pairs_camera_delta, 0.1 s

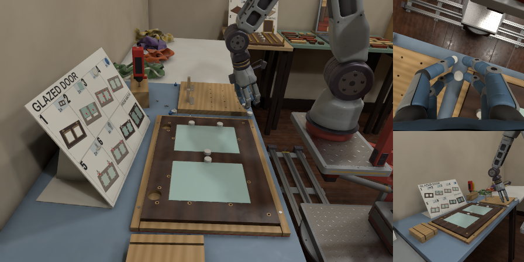R 197 -111 1078, 27 75 60, 32 52 -79, 13, tips 19 -14 147, 18 15 146, -18 16 147, -18 -17 148. Base. Camera 1356, 5 -85 -53

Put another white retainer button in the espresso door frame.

position x=-14 y=+22 z=-46 rotation rx=-0.6 ry=-1.1 rz=-0.5 grip=+1 thumb thumb_x=+0 thumb_y=+0 thumb_z=+0 index index_x=+0 index_y=+0 index_z=+0 middle middle_x=+0 middle_y=-5 middle_z=-2 ring ring_x=+0 ring_y=+7 ring_z=-2 | base forward=+0 left=+0 turn_left=+0.0
